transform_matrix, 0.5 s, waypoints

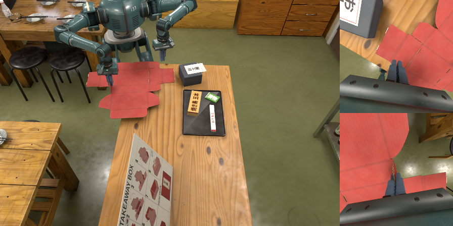R 564 -189 900, 13 -3 -99, -23 -97 0, 2. L 515 138 965, 8 -7 -99, 9 -99 8, 3. Base. Camera 1709 -183 1940, -61 19 -77, 30 96 0
right matrix: 0.964 -0.233 0.127 0.564 -0.230 -0.973 -0.031 -0.189 0.131 0.000 -0.991 0.900; gripper: 0.002
left matrix: 0.993 0.088 0.082 0.515 0.094 -0.993 -0.072 0.138 0.075 0.079 -0.994 0.965; gripper: 0.003
base: 0.000 0.000 0.000

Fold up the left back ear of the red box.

right matrix: 0.991 0.013 0.133 0.581 0.014 -1.000 -0.005 -0.163 0.133 0.006 -0.991 0.900; gripper: 0.000
left matrix: 0.996 0.081 0.046 0.541 0.083 -0.995 -0.047 0.153 0.042 0.051 -0.998 0.946; gripper: 0.007
